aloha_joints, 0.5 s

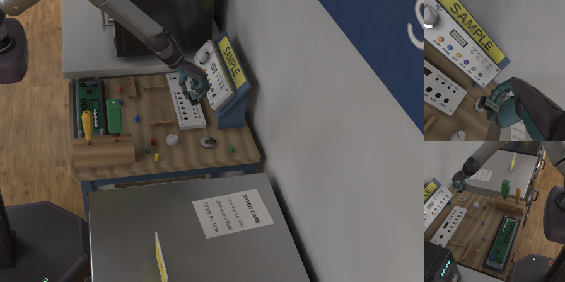R joints 33 58 29 89 76 -20 -107, 657 -133 170, -1 -18 -98, 100 -7 0, 21, tips 15 28 124, 24 63 125, 6 65 125, -10 41 61, -22 40 55. Torso joints 884. Base. Camera 276 -1524 1209, 24 72 -65, 96 -27 5
[0.568, 1.013, 0.510, 1.560, 1.331, -0.353, -1.862, 0.21, 0.015, 0.028, 0.124, 0.024, 0.063, 0.125, 0.006, 0.065, 0.125, -0.010, 0.041, 0.061, -0.022, 0.040, 0.055, 0.884, 0.000, 0.000, 0.000]

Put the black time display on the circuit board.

[0.563, 1.021, 0.509, 1.548, 1.344, -0.353, -1.875, 0.06, 0.016, 0.034, 0.123, 0.023, 0.059, 0.124, 0.006, 0.064, 0.125, -0.010, 0.041, 0.060, -0.021, 0.040, 0.055, 0.884, -0.021, -0.017, 0.000]
